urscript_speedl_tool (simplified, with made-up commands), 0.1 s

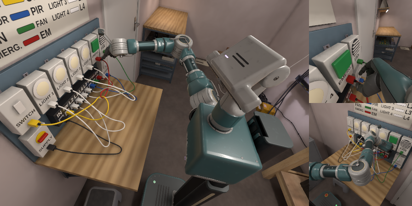R -235 464 808, -63 77 14, 15 -6 99, 11, tips 12 31 123, 16 69 126, 7 45 63, -10 43 56, -22 42 51. Base. Camera 738, 11 71 70, 99 -15 0

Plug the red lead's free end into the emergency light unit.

speedl(in_tool([-0.149, -0.009, -0.193, 0.03, 0.11, 0.04]), a=5)
rq_move(217)
set_thumb([0.009, -0.006, 0.000])
set_index([0.000, 0.000, 0.000])
set_middle([0.000, 0.000, 0.010])
set_ring([0.000, -0.010, 0.040])
set_little([0.010, -0.020, 0.030])
set_base([0.000, 0.000, 0.00])
